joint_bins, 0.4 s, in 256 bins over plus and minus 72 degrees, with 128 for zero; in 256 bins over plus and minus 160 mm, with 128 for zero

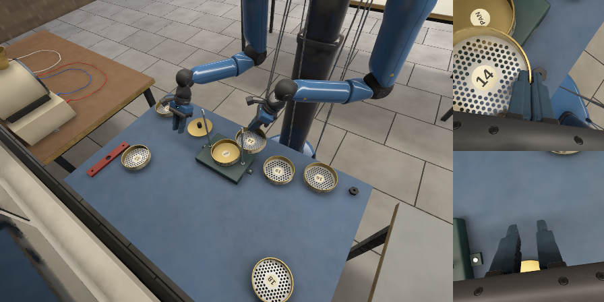R joints 28 -10 107 14 -70 152, 449 -356 85, 50 -1 -87, -3 -100 0, 24. L joints -50 -17 118 7 -72 165, 290 -71 113, 22 -44 -87, -90 -44 -1, 5. Torso joints 738. Base. Camera 824 241 800, -44 -39 -81, -58 81 -8

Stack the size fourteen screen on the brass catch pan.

128 128 128 128 128 128 66 136 150 109 140 122 105 1 128 128 128 128
